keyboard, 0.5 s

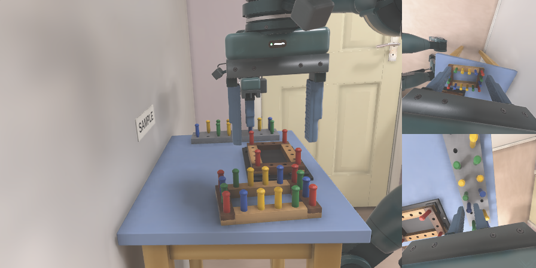R 121 206 781, 0 100 0, 7 0 100, 22. L 84 110 351, 0 100 -1, -100 0 7, 80. Base. Camera 1001, -2 29 96, 100 7 0

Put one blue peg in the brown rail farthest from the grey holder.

R> f2 x22
